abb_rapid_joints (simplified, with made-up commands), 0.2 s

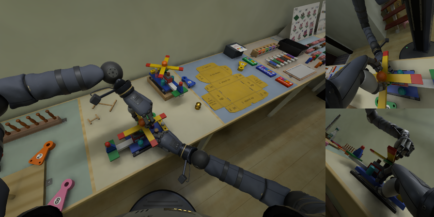R joints 11 36 -61 106 20 8 6, 392 42 33, 39 66 -64, 32 55 77, 11, tips 14 34 125, 23 59 126, 6 60 126, -10 40 66, -22 39 59. L joints 84 42 -94 103 119 -66 -68, 424 87 159, -1 0 -100, 50 87 0, 39, tips 15 -20 124, 24 -74 125, 6 -74 125, -10 -40 66, -22 -39 59. Torso joints 678. Base. Head 0 51. Camera 124 0 624, 62 0 -78, 0 -100 0
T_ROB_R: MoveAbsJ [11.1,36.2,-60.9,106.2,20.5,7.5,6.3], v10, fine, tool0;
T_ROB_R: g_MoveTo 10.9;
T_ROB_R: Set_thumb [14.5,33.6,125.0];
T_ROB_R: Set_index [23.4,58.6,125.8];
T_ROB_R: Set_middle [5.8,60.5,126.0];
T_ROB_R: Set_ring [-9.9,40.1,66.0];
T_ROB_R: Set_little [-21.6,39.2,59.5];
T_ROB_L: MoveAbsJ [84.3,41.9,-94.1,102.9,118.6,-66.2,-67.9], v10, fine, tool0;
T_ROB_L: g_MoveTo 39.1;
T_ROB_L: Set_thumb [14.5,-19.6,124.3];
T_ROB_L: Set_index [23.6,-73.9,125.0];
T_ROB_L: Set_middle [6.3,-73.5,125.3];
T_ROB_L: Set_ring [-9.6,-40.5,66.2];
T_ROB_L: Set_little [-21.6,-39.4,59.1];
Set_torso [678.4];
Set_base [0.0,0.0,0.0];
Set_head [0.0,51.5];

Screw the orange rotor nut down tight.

T_ROB_R: MoveAbsJ [11.3,35.9,-61.3,105.4,20.6,6.8,6.4], v40, fine, tool0;
T_ROB_R: g_MoveTo 0.0;
T_ROB_R: Set_thumb [14.1,35.6,124.6];
T_ROB_R: Set_index [23.3,56.5,124.8];
T_ROB_R: Set_middle [5.3,49.1,121.8];
T_ROB_R: Set_ring [-9.9,40.1,66.1];
T_ROB_R: Set_little [-20.6,39.5,59.2];
T_ROB_L: MoveAbsJ [88.1,48.1,-99.5,112.2,109.6,-50.2,-42.8], v200, fine, tool0;
T_ROB_L: g_MoveTo 38.6;
T_ROB_L: Set_thumb [14.8,-19.2,124.3];
T_ROB_L: Set_index [23.6,-73.7,125.0];
T_ROB_L: Set_middle [6.3,-73.6,125.3];
T_ROB_L: Set_ring [-9.6,-40.5,66.4];
T_ROB_L: Set_little [-21.4,-39.3,58.7];
Set_torso [677.0];
Set_head [-0.1,51.3];
